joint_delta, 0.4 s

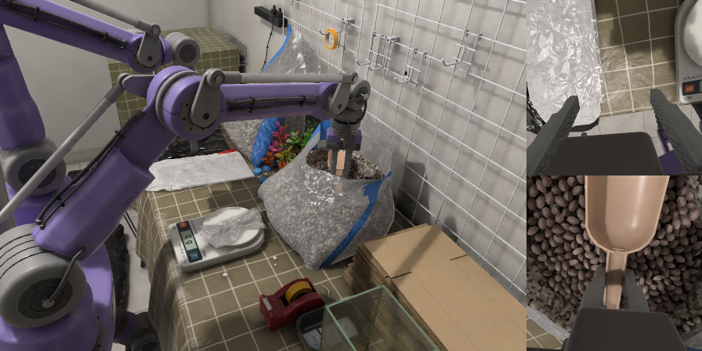R joints -13 47 96 -3 84 -42, 617 -36 125, -1 -2 -100, 82 -57 0, 18. L joints 9 -8 111 1 82 -18, 318 231 189, 0 1 -100, -16 -99 -1, 80. Torso joints 287. Camera 73 -692 704, 37 74 -56, 89 -45 0

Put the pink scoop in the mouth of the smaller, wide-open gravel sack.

R499507502493508502516
